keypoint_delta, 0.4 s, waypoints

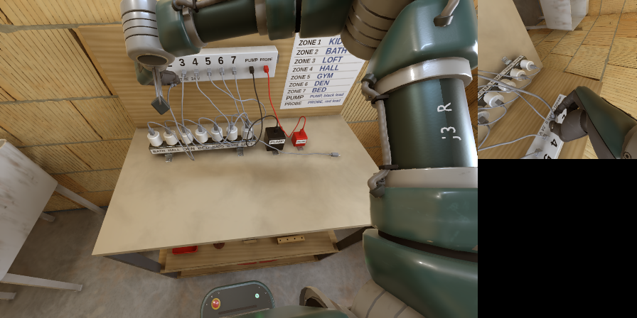R -182 261 470, 28 62 73, -96 24 16, 2, tips 16 34 124, 16 58 126, 6 45 63, -10 43 56, -22 42 51. Base. Head -9 52. Camera 582, 0 79 61, 100 0 0

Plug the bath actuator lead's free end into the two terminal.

R479492544451506511460504501t502513496i502486495m500500500r500500500l500500501 B500500500 E500500
